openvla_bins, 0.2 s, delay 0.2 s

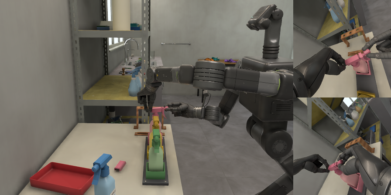R 107 57 1238, -98 10 -17, -19 -25 95, 4, tips 15 38 123, 26 59 127, 6 55 125, -10 43 56, -22 42 51. L 12 60 1201, -1 97 26, 42 24 -88, 0, tips 14 -43 124, 24 -51 125, 6 -53 125, -10 -41 61, -21 -41 55. Base. Camera 564, 0 -97 -26

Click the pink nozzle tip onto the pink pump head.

131 129 129 129 137 129 0 127 127 128 128 128 128 128 129 129 128 128 128 128 128 128 127 128 127 128 128 128 0 128 128 128 128 128 128 128 128 128 128 128 128 128 128 128 128 128 128
